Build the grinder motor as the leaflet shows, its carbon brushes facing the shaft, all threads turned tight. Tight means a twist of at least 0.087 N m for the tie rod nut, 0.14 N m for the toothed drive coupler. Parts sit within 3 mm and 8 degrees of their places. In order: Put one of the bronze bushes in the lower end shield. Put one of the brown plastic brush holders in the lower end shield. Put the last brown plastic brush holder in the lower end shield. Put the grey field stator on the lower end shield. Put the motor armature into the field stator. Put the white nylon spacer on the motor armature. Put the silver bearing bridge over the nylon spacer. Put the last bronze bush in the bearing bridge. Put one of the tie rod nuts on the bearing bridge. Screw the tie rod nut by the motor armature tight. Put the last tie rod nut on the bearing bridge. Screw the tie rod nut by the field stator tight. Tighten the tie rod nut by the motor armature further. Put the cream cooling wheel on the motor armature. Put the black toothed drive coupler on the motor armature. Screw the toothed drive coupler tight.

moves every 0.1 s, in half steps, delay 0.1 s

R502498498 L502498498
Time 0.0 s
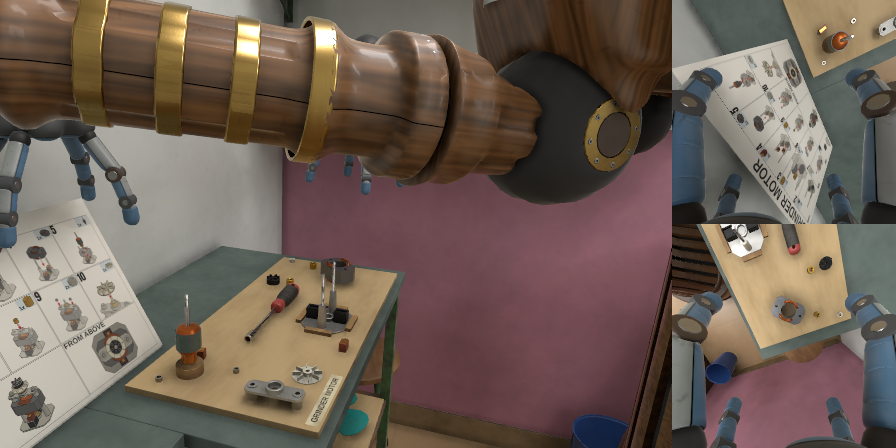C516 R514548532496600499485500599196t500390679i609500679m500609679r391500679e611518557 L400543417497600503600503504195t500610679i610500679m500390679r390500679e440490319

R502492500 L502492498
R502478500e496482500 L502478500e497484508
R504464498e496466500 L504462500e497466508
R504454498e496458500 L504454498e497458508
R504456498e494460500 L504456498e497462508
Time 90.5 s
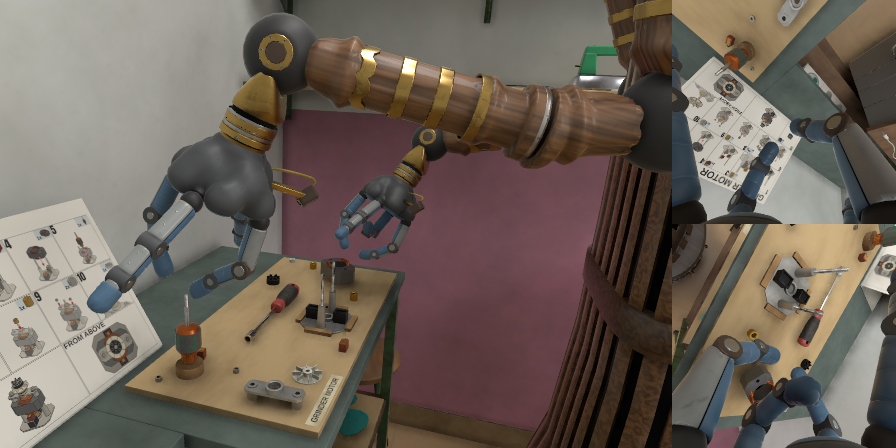C516 R515580500449585484419459541027t500480672i646500657m500527679r526500613e647494483 L456553385458591502587541473028t500524679i646500658m500476679r354500658e589502378

R498488502521472489500t500500501
R498488502521470489500t500499501
R500490504519470487500t500498502
R500488504517470487500t500499501
R498488504517470487500t500501499
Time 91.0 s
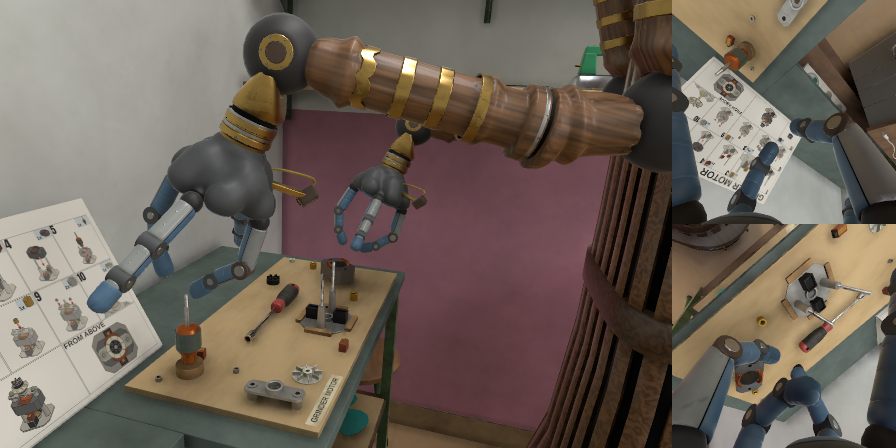C516 R515578501462592489407463509028t500479673i646500657m500527679r526500613e641497489 L456553385458591502587541473028t500524679i646500658m500476679r354500658e590501378

R498490502515468487500t500500499
R498490502515468487500t500500499
R498492502515468487500t500501499
R498492504513468487500t500501500
R498492504511468487500t500500501
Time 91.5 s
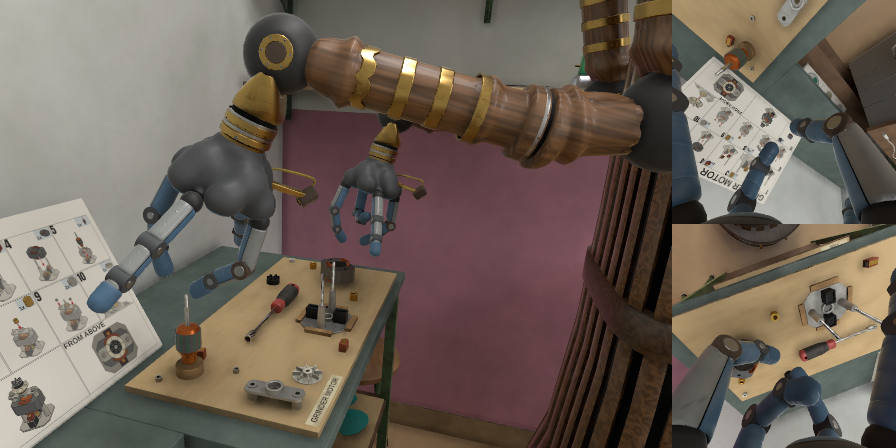C516 R514576502476597493406475476027t500480672i646500657m500527679r526500613e633500493 L456553385458591502587541473028t500524679i646500658m500476679r354500658e590501378

R498492502511468485500t500498502
R498494500511468485500t500499501
R500496502509468485500t500500499
R500496502507468484500
R500498502507468484500
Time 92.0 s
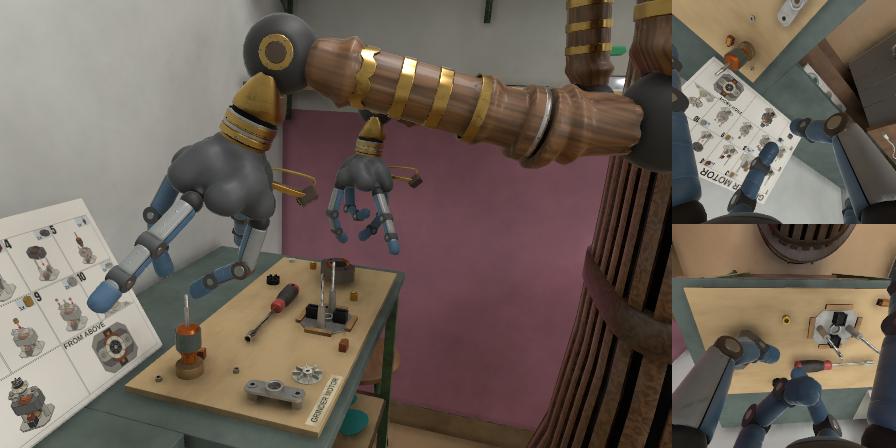C516 R514574503491600497416491446028t500480673i646500657m500527679r526500613e623502495 L456553385458591502587541473028t500524679i646500658m500476679r354500658e590501378

R498500500507468486500t500501499
R500498500505480490500t500501500
R502498500t500500501
Rt500498502
Rt500499501
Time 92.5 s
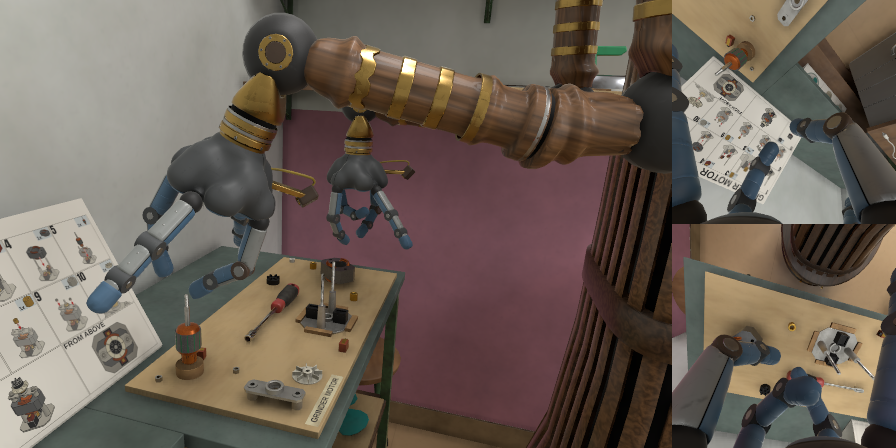C516 R514574503500600500427500431027t500480673i646500657m500527679r526500613e618502496 L456553385458591502587541473028t500524679i646500658m500476679r354500658e590501378

Rt500497503m500501500r486500531
Rt500489505m500506500r422500571
Rt500484505m500512500r343500547
Rt500483503m500516500r346500506
Rt500486500m500518500
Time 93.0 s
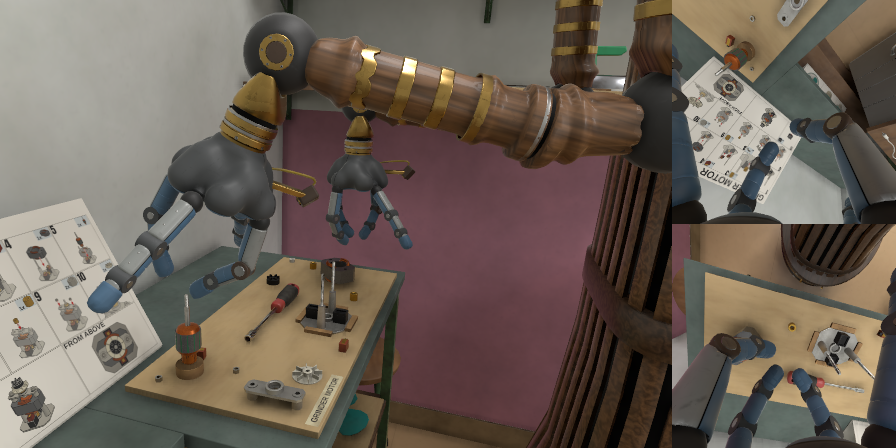C516 R514574503500600500427500432049t500466679i646500657m500535679r417500687e618502496 L456553385458591502587541473028t500524679i646500658m500476679r354500658e590501378

Rt500485500m500518500
Rt500482499m500518500
Rt500481500m500518500
Rt500479500m500518500
Rt500480501m500519500
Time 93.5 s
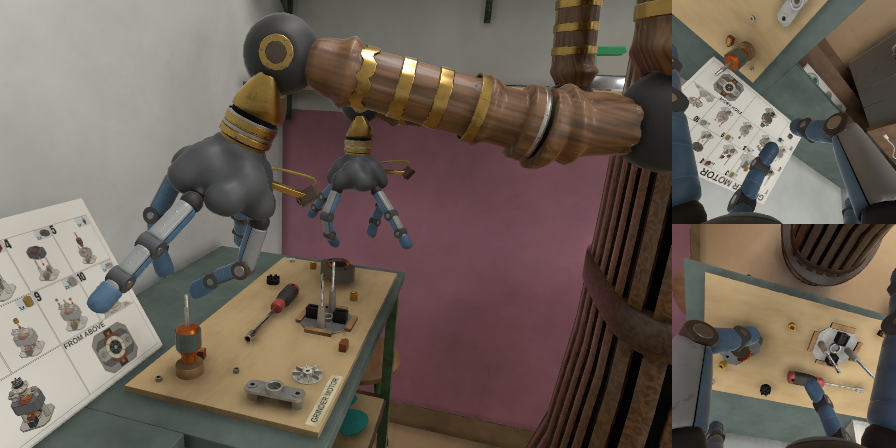C516 R514574503500600500427500432104t500438678i646500657m500562679r355500658e618502496 L456553385458591502587541473028t500524679i646500658m500476679r354500658e590501378

R502502498t500505500m500495500
R505512488m500488500
R505524480t500511500m500488500
R505536480t500508500m500490500
R505546484t500512500m500488500
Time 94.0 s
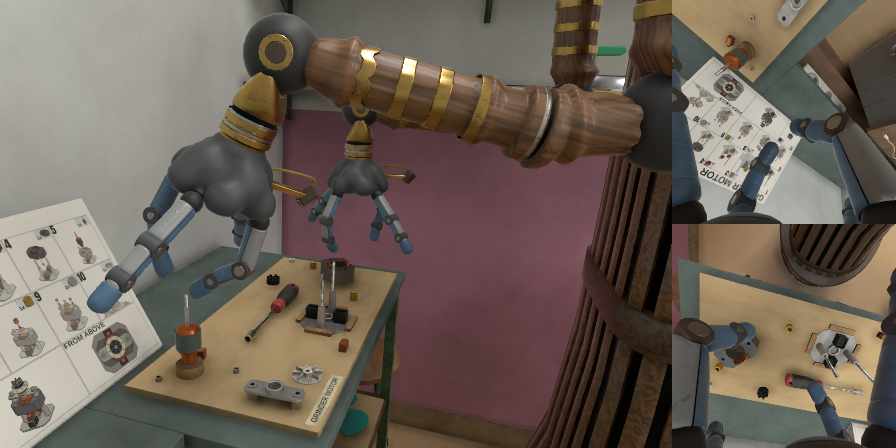C516 R514578501500600500427500432102t500439679i646500657m500561679r355500658e618502496 L456553385458591502587541473028t500524679i646500658m500476679r354500658e590501378

R505552488t500512500m500487500
R504552494t500513500m500487500
R504546496t500512500m500487500
R502542498t500513500m500487500
R502538498t500513500m500487500
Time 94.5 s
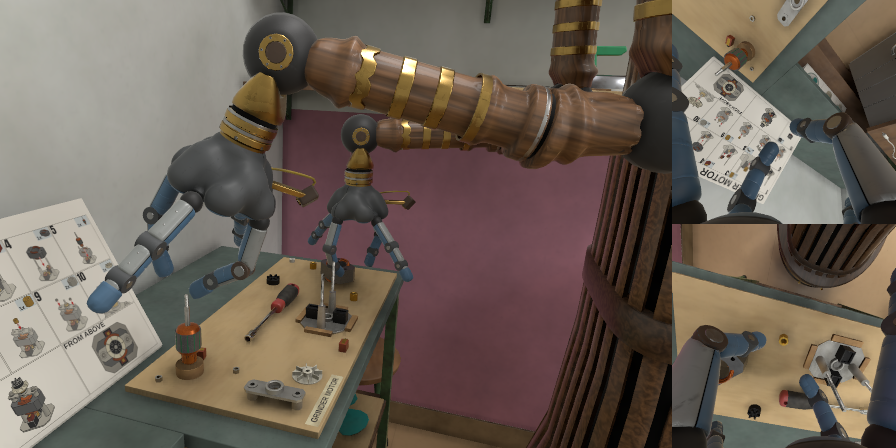C516 R515593498501600500427501432058t500461679i646500657m500539679r355500658e616502496 L456553385458591502587541473028t500524679i646500658m500476679r354500658e590501378

R502530498t500513500m500486500
R504516500t500503499m500495498
R502504500t500506497i496500503m500490496r503500503
Rt500501500i500500501m500499500r499500500
Rt500504499i499500501m500494499r501500501
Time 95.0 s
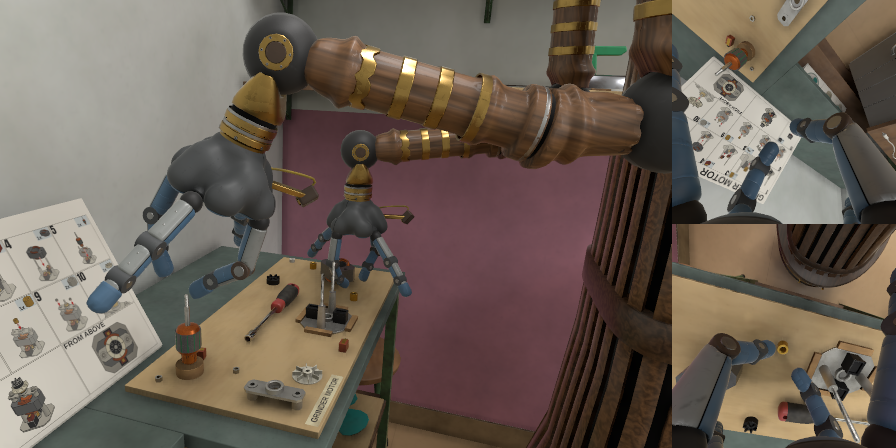C516 R515598498500600500427500432032t500474678i644500659m500525677r355500659e616503496 L456553385458591502587541473028t500524679i646500658m500476679r354500658e590501378

Rt500506498i495500504m500491497r507500506
Rt500499501i501500499m500501501r499500499
R504504500t500498501m500502501r498500498
R504516502t500502500i501500500m500497499r500500499
R504526502t500499501i502500498m500502501r498500498
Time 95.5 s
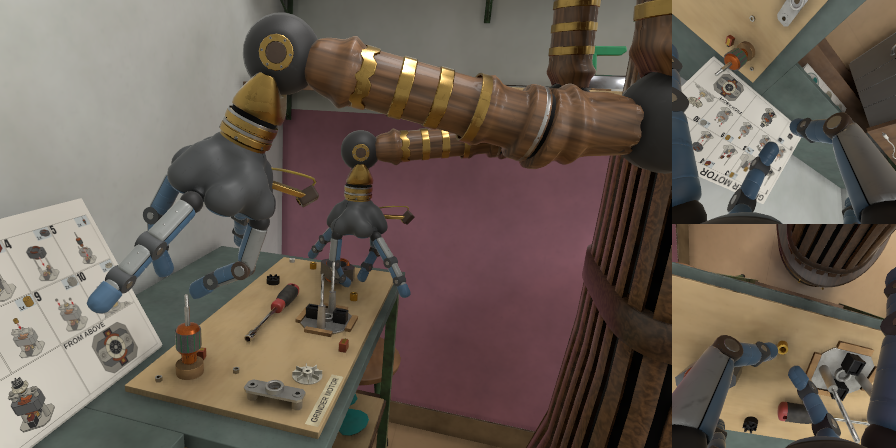C516 R515599498500600500427500432030t500474678i644500659m500524678r356500659e616503496 L456553385458591502587541473028t500524679i646500658m500476679r354500658e590501378

R502532500t500502499i499500501m500497499r499500500
R502532500t500499501i502500498m500504502r497500498
R502522500
R502512500i501500499
hold
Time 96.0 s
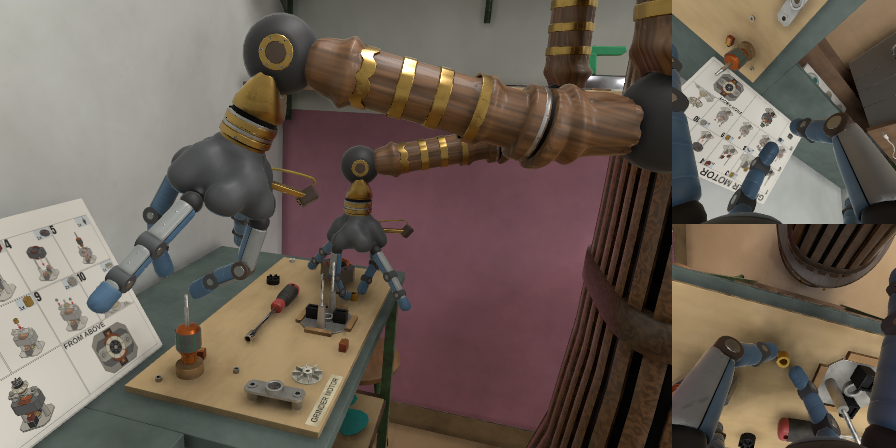C516 R515606499501600500427500432030t500475679i646500657m500524679r354500657e614503495 L456553385458591502587541473028t500524679i646500658m500476679r354500658e590501378

hold
hold
R502500500
Rt500504500m500496500
R500500500t500505500m500495500
R500498502t500505500m500495500
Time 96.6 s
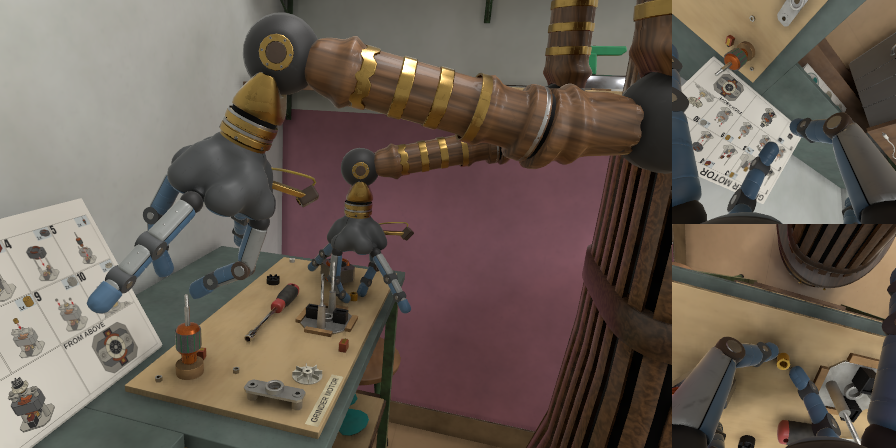C516 R515607499500600500427500432024t500478679i646500658m500522679r354500657e614503495 L456553385458591502587541473028t500524679i646500658m500476679r354500658e590501378

Rt500505500m500495500
R502498500t500505500m500495500
Rt500505500m500494500
Rt500501499m500498499
Rt500504497i498500502m500493495r502500502
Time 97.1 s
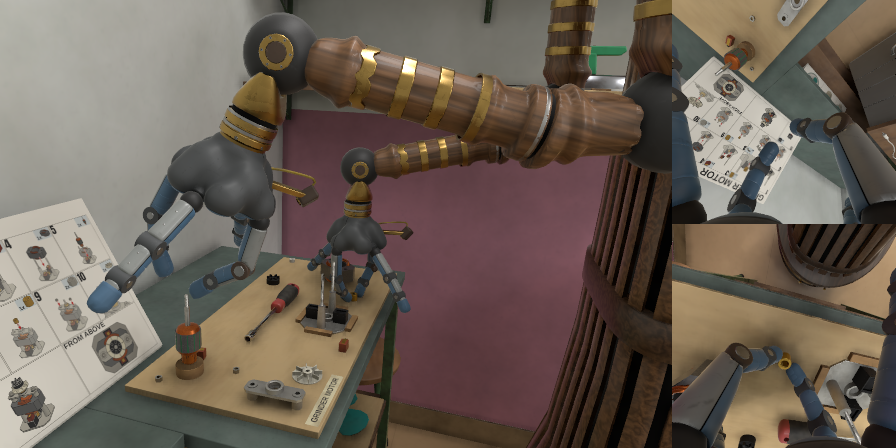C516 R515606499500600500427500432015t500483680i646500658m500518680r354500657e614503495 L456553385458591502587541473028t500524679i646500658m500476679r354500658e590501378

Rt500508495i493500506m500487492r506500505
Rt500510494i492500506m500485491r507500506
Ri492500506m501487493r508500506
Ri492500506m501487493r508500506
Ri492500505r508500506
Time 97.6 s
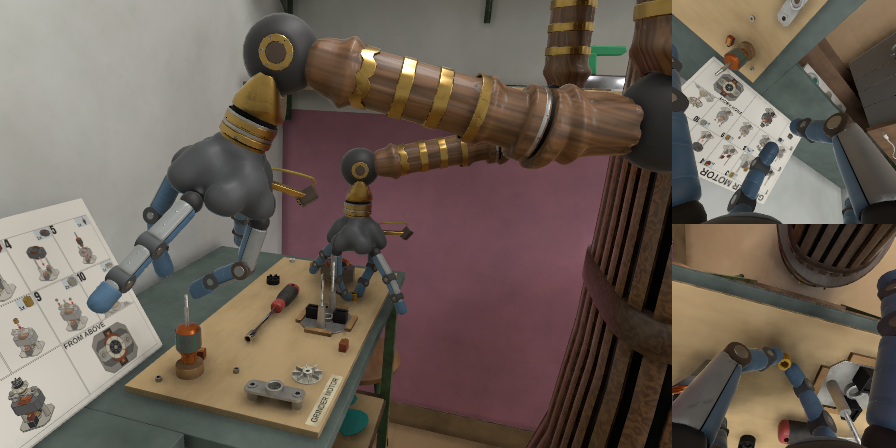C516 R515607499500600500427500432012t500484678i636500666m499516678r364500665e613503495 L456553385458591502587541473028t500524679i646500658m500476679r354500658e590501378

Ri492500505r508500505
Ri492500505r508500505
Ri492500505r508500505
Ri491500505r508500505
R502494500i491500504r507500504
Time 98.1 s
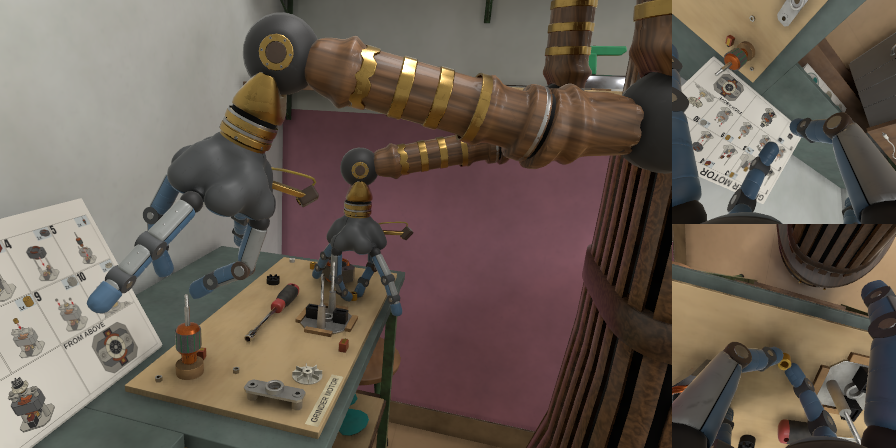C516 R515607499500600500427500432012t500484678i623500674m499516678r376500673e613503495 L456553385458591502587541473028t500524679i646500658m500476679r354500658e590501378

R502478500
R500460498500496500500i496500502
R500444496500490500500
R497432490500484500500r502500501
R491424481500474500500
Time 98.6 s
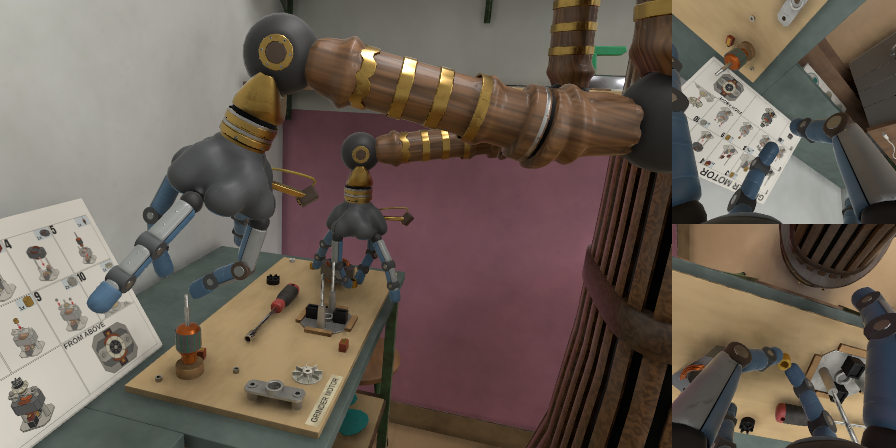C516 R514595498500600500432500427012t500484678i616500677m499516678r380500676e616502496 L456553385458591502587541473028t500524679i646500658m500476679r354500658e590501378

R486424471500466500500
R484436465500464500500
R482450463500464498500
R481462461500464498500
R481470459500464500500
